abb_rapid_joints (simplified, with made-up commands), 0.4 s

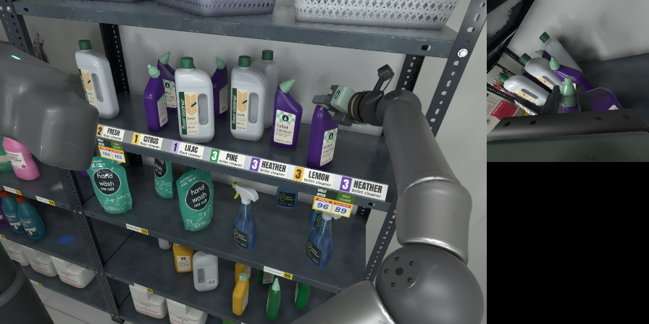R joints 81 38 93 84 18 44 -26, 618 -54 956, 68 68 -29, 47 -70 -54, 29. Torso joints 555. Base. Camera -143 -95 1240, 80 26 -54, 33 -94 3
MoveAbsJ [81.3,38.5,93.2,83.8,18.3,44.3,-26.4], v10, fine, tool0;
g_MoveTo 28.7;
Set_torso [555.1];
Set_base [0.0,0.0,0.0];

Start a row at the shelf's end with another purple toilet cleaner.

MoveAbsJ [81.3,38.5,93.1,83.8,18.3,44.3,-26.5], v10, fine, tool0;
g_MoveTo 50.7;
